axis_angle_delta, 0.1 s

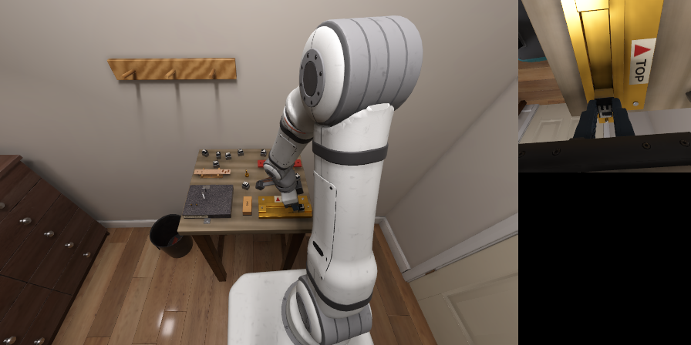R 392 -16 52, -2 -34 -94, 100 -6 0, 20. Camera 2 145 678, 66 -5 -75, -7 -100 0

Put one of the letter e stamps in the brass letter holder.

position: -0.1 -0.3 -0.4; gripper: 0.0
